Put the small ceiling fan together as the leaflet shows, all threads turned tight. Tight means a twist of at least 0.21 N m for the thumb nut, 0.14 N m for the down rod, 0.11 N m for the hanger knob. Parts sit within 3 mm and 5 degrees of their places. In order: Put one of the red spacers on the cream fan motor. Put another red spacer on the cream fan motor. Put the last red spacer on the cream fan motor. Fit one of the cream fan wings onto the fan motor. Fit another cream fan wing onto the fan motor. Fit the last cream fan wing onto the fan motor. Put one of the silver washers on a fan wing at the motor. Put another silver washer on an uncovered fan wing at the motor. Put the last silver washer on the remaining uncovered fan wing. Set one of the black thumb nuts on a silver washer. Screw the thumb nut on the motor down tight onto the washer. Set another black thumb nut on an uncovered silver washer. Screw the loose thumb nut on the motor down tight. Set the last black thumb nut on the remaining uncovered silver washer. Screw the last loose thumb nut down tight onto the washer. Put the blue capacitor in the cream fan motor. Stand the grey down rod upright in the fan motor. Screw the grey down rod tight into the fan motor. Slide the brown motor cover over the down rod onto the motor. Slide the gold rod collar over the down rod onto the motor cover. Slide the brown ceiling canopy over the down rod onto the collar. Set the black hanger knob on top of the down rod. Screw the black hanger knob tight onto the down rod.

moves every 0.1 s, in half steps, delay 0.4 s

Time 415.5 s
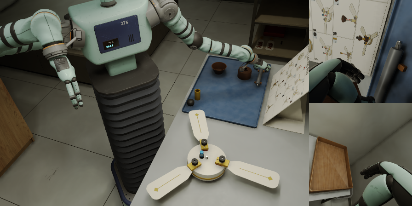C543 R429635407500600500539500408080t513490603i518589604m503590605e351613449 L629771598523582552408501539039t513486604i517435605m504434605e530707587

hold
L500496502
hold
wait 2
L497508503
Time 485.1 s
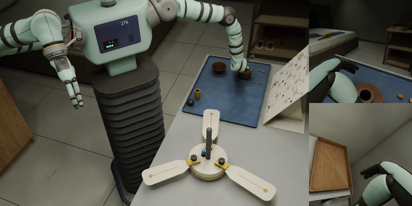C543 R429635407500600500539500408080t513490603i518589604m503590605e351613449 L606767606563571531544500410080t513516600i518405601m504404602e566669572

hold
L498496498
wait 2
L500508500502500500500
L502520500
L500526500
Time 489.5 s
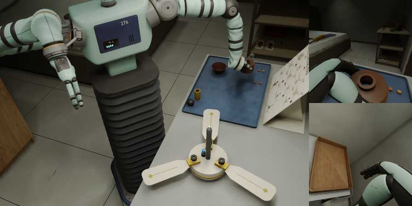C543 R429635407500600500539500408080t513490603i518589604m503590605e351613449 L605755593567571520528501404073t513507604i517420605m503421605e569654572

L469448392500532500500
L467452391500534500500
L465454391500534500500
L461454390500534500500
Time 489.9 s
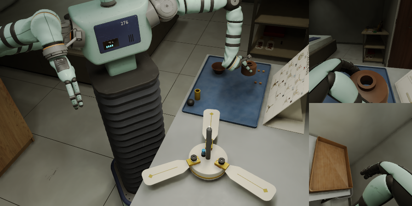C543 R429635407500600500539500408080t513490603i518589604m503590605e351613449 L600743569570571504505501400073t513507604i517420605m503421605e570646570

L459456390500536500500
L457460393500538500500t499477503m501510499
L453462394500538500500e503502450
L450462397500538500500
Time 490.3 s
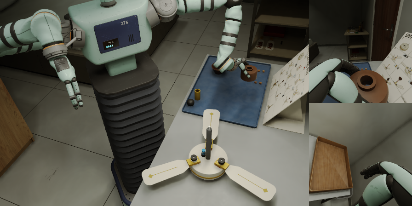C543 R429635407500600500539500408080t513490603i518589604m503590605e351613449 L593732545568572487480501402073t513507604i517420605m503421605e571644565

L448462397500538500500
L446464397500540500500
L444466398500542502500
L442468398498542502500
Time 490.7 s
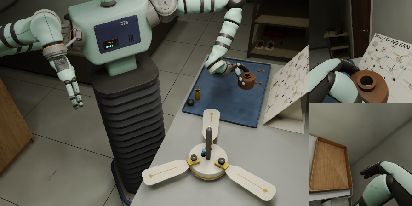C543 R429635407500600500539500408080t513490603i518589604m503590605e351613449 L583724520562572468453501412074t512507604i517421605m503421605e571644555

L439468401498542502500
L435470404500544502500
L433470402500544500500
L431472405500546502500
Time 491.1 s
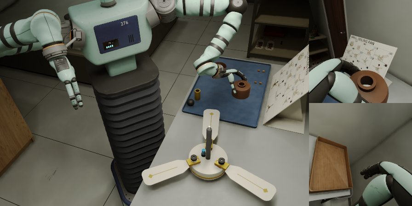C543 R429635407500600500539500408080t513490603i518589604m503590605e351613449 L571717496548573452428501430074t512508604i517421605m503421605e570646544

L430476407500546502500
L429480414500546502500
L431484421500544502500t501477503
L440492436500540502500
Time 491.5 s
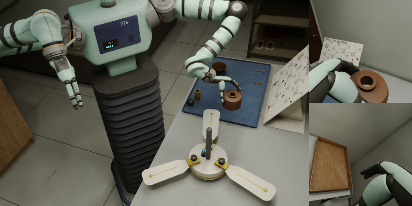C543 R429635407500600500539500408080t513490603i518589604m503590605e351613449 L556711473529574439409501457074t512508604i517421605m503421605e568646532

L452502449500536502500
L466512469500526502500
L482516484500518502500
L493510495
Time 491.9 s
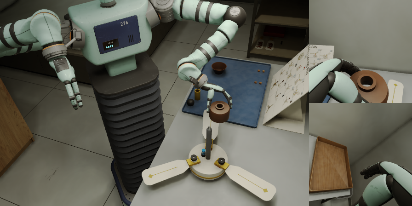C543 R429635407500600500539500408080t513490603i518589604m503590605e351613449 L540707454507575434401500490074t512508604i517421605m503421605e564647523

L498502502500504500500
hold
hold
hold
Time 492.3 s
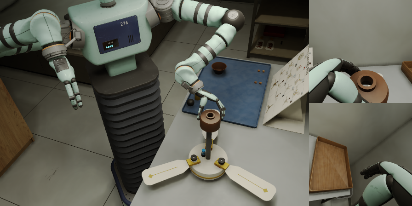C543 R429635407500600500539500408080t513490603i518589604m503590605e351613449 L533710448495575434400499507074t512507604i517421605m503421605e563648521

hold
Lt502477503
L501498504
hold
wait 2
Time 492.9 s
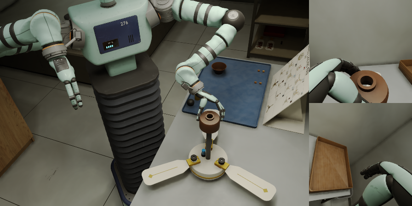C543 R429635407500600500539500408080t513490603i518589604m503590605e351613449 L533710448494575434400500508074t512507604i517421605m503421605e563648521

L500506502498500500500
L500514502
L498522502496500501500
L499530504
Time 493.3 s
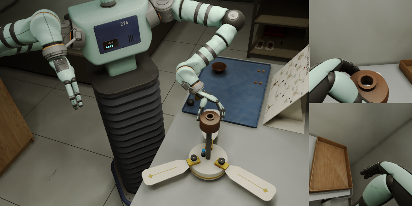C543 R429635407500600500539500408080t513490603i518589604m503590605e351613449 L533711448494575434400500508074t513507604i517421605m503421605e563648521

L501534504498500500500
L501536504498500500500
L499532504t499477503m501510500
L498524502
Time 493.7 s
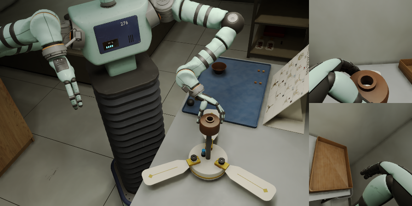C543 R429635407500600500539500408080t513490603i518589604m503590605e351613449 L533716448494574433400499508074t513507604i517421605m503421605e562652521

L498518502
L500512502
L498508502
L498504502
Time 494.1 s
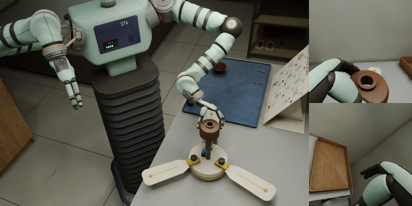C543 R429635407500600500539500408080t513490603i518589604m503590605e351613449 L533724448494573432400499508074t513507604i517421605m504421605e561657520

L500502502
L500504502
L498506502
L498506502
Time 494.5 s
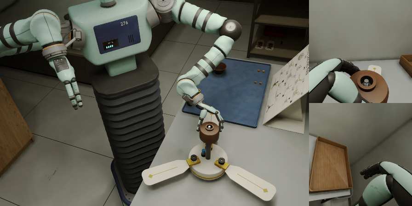C543 R429635407500600500539500408080t513490603i518589604m503590605e351613449 L533726448494573432400499508074t512507604i517421605m504421605e561658520

hold
hold
hold
L500504502
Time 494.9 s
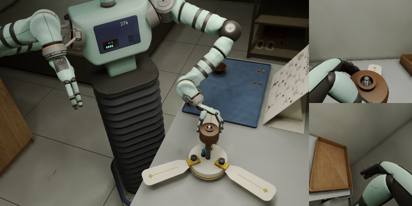C543 R429635407500600500539500408080t513490603i518589604m503590605e351613449 L533728448494573432400499508074t512507604i517421605m504421605e560659520

L500510502
L500516502
L500520502t501477503
L498526502
L498530502
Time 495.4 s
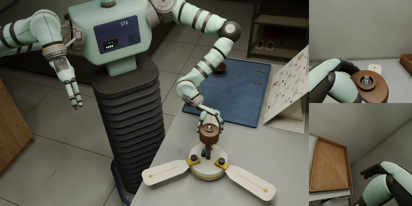C543 R429635407500600500539500408080t513490603i518589604m503590605e351613449 L533729448494573432400499508074t512507604i517421605m504421605e560660520

L500532502
L500538502
L500542502
L500544502
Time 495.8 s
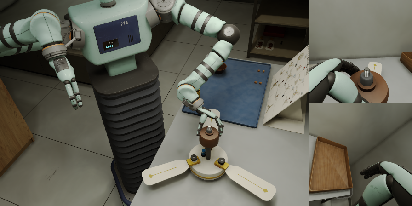C543 R429635407500600500539500408080t513490603i518589604m503590605e351613449 L533735448494574433400499508074t512507604i517421605m504421605e558664519

L500546502
L498544502
L500540502
L500536502
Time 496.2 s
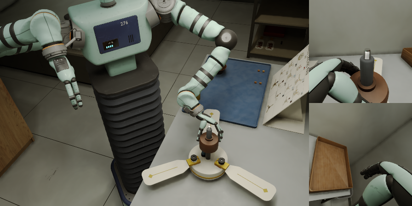C543 R429635407500600500539500408080t513490603i518589604m503590605e351613449 L533744448494573432400499508074t512507604i517421605m504421605e556670518

L498530502
L500526502
L500522502
L500518502t502477503m500510499
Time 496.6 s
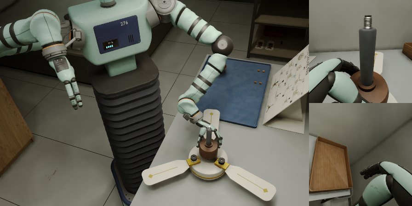C543 R429635407500600500539500408080t513490603i518589604m503590605e351613449 L533754448494573432400499508074t512508604i517421605m504421605e552676517

L500514502
L500510502
hold
L500498502
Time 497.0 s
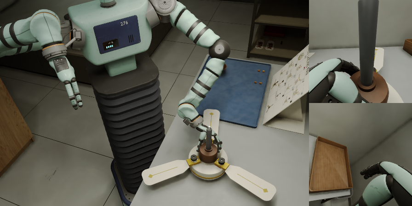C543 R429635407500600500539500408080t513490603i518589604m503590605e351613449 L533760448494573432400499508074t512508604i517421605m504421605e550679516

hold
hold
Lt500488503i500508501m500505500
Lt499500500i500501500m500501500
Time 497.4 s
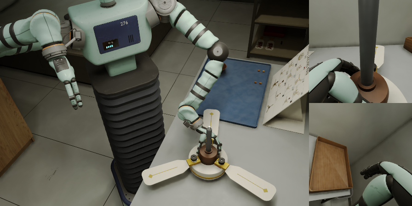C543 R429635407500600500539500408080t513490603i518589604m503590605e351613449 L533763448494573432400499508074t514508604i517421605m503421605e549680516

Lt500501500i500499500m500499500
Lt500500499i500498500m500498500
Lt501500499i500498500m500498500
Lt500503498i500498500m500497500
Lt500507497i500492499m500491500
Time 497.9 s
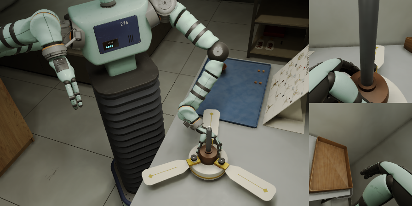C543 R429635407500600500539500408080t513490603i518589604m503590605e351613449 L534763448494573432400499508078t513511603i517420605m503420605e549680516

Lt499506498i500491498m500490499
Lt499502499
Lt499499501
Lt500497501
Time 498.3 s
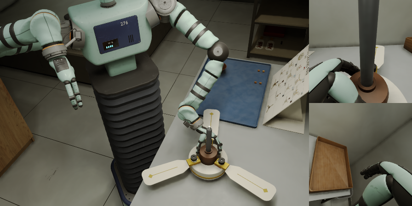C543 R429635407500600500539500408080t513490603i518589604m503590605e351613449 L534763448494573432400499508080t514513602i517415605m503416605e549680516

hold
Lt500498501
hold
L499494506
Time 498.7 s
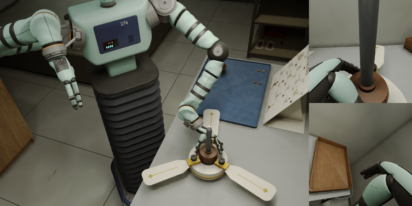C543 R429635407500600500539500408080t513490603i518589604m503590605e351613449 L534763448494573432400499508080t512514601i517412605m503409604e549680516

L501486512
L501478520
L502470526
L503464532
L503460538
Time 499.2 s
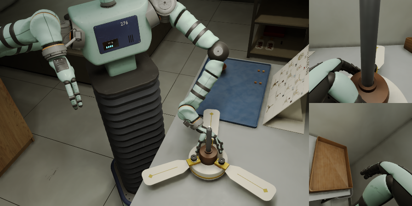C543 R429635407500600500539500408080t513490603i518589604m503590605e351613449 L534762449494573432400499508080t512512602i517412605m503409604e550679517

L503460538
L504462534
L504462534498502500500t500494502i500506501m501506501
L505458540496508501500t500489502i500512501m501511501
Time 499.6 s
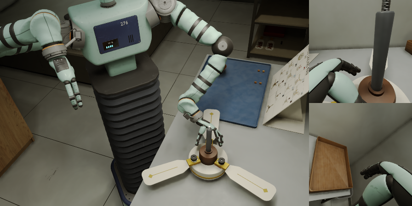C543 R429635407500600500539500408080t513490603i518589604m503590605e351613449 L534754456494573432400499508080t512512602i517412605m503409604e556675522

L507462556494516501500t500489502m500511501
L508474582492522502500t500490501i501506499m500512500
L507486605491524504500t500489500i501506499m500512500
L505494620491524504500t500495500i500499500m500501500
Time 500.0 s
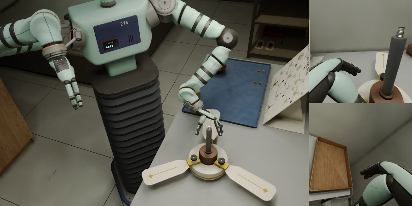C543 R429635407500600500539500408080t513490603i518589604m503590605e351613449 L535746464492573432401499511079t513508604i517418606m504414605e561669528

L502504625489524505500t500501500i500500499m500501500
L497510624489524505500t500498500i500503500m500503500
L495516624491522504500t500496500i500502500m500502500
L495520624491520506500t501487499i500506500m500504499
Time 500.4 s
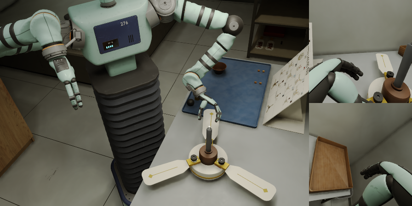C543 R429635407500600500539500408080t513490603i518589604m503590605e351613449 L536742485478568430404498528056t513495605i518427606m504426605e568662545

L493524623491518506500t500499500i500502500m500502500
L493526621491516504500t500498500i500503500m500503500e487520571
L492530619490514502500t499503500i500499500m500501500
L493534621492512502500t500501500
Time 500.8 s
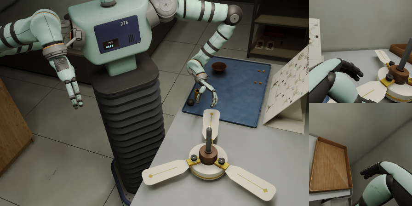C543 R429635407500600500539500408080t513490603i518589604m503590605e351613449 L535746512464562430410497543051t513492605i518428605m504428605e569660561

L491536615494508501500
L491538605494506501500
L493540588496504501500
L496540571498502500500
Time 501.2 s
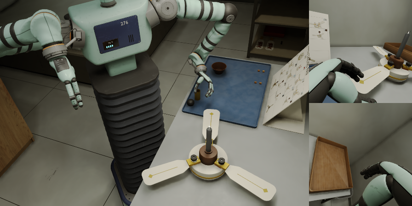C543 R429635407500600500539500408080t513490603i518589604m503590605e351613449 L534753539455556430415498553049t513491605i518430605m504430605e566666575

L497534548498502498500
L498530527500502498500
L499520513
L499506504
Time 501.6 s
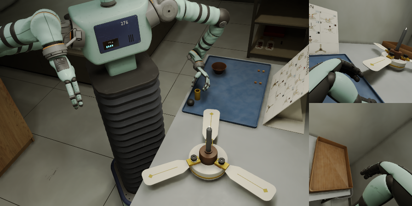C543 R429635407500600500539500408080t513490603i518589604m503590605e351613449 L532762559452552430417499556049t513492605i518429605m504430605e559677583

hold
hold
hold
hold
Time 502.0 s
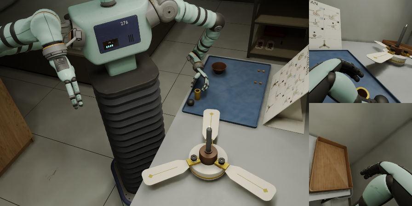C543 R429635407500600500539500408080t513490603i518589604m503590605e351613449 L532766563452552430418500557049t513492605i518429605m504430605e556681585

L498498498
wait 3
L500508502
L503522503
L503528503
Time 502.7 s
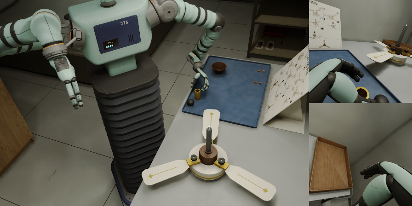C543 R429635407500600500539500408080t513490603i518589604m503590605e351613449 L532767562452553430418500557049t513492605i518429605m504430605e556681585

L500530502
L500526500
L498522500t500498500i500503500m500503500
L498516500t500492500i500508500m500508500
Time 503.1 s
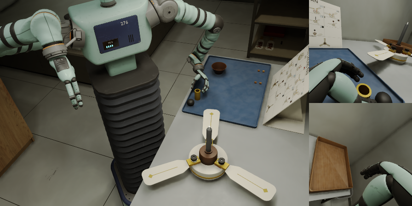C543 R429635407500600500539500408080t513490603i518589604m503590605e351613449 L533771563452552430418500557049t513492605i518429605m504430605e554685585

L500510500t500489500i500512500m500512500
Lt500489500i500512500m500512500
Lt500489500i500511500m500511500
Lt500497500i500506500m500505500
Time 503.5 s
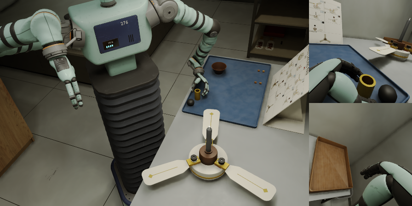C543 R429635407500600500539500408080t513490603i518589604m503590605e351613449 L533776563452553430418500557044t513490605i518432605m504433605e551690585

L498498500t500494498i500504499m500501499
Lt501485495i499507497m500502498
Lt502478493i499511496m500504498
Lm500505498
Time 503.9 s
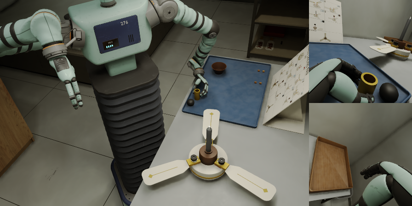C543 R429635407500600500539500408080t513490603i518589604m503590605e351613449 L533777563452553430418500557027t513483605i518443606m504443606e550690585

Li500514496m500508498
hold
L500496500
L500492500
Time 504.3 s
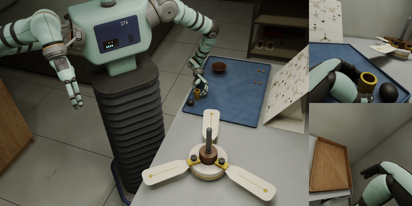C543 R429635407500600500539500408080t513490603i518589604m503590605e351613449 L533777563452553430418500557025t513480604i517442605m503442605e550690585

L498488500
L498482500
L498476500
L498472500e517480492
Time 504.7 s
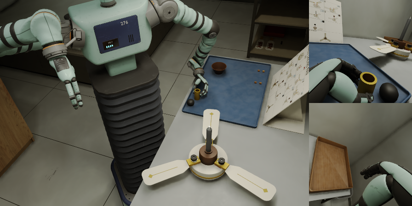C543 R429635407500600500539500408080t513490603i518589604m503590605e351613449 L533777563452553430418500557025t513480604i518442605m503443605e551690585

L498470500500502500500
L500466500
L500464500
L498474500
